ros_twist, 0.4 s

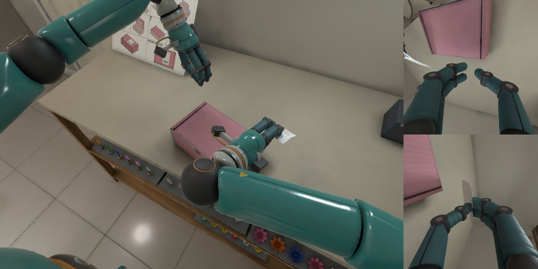R 565 -155 923, 89 -26 -38, 36 -10 93, 0, tips 0 -5 145, 12 8 146, -12 8 147. L 652 84 932, -5 -42 -91, 34 85 -41, 13, tips 0 16 146, 12 -14 146, -12 -14 147. Base. Camera 248 -167 1320, 49 31 -81, 49 -87 -4

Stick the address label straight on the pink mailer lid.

right_twist: {linear: {x: -0.036, y: 0.127, z: -0.020}, angular: {x: -0.04, y: -0.20, z: 0.03}}
right_gripper: {position: 0.000}
right_thumb: {thumb_x: 0.000, thumb_y: 0.000, thumb_z: 0.000}
right_index: {index_x: 0.000, index_y: 0.000, index_z: 0.000}
right_middle: {middle_x: 0.000, middle_y: 0.000, middle_z: 0.000}
left_twist: {linear: {x: 0.000, y: 0.000, z: 0.000}, angular: {x: 0.00, y: 0.00, z: 0.00}}
left_gripper: {position: 0.013}
left_thumb: {thumb_x: 0.000, thumb_y: 0.000, thumb_z: 0.000}
left_index: {index_x: 0.000, index_y: 0.000, index_z: 0.000}
left_middle: {middle_x: 0.000, middle_y: 0.000, middle_z: 0.000}
cmd_vel: {linear: {x: 0.000, y: 0.000}, angular: {z: 0.000}}
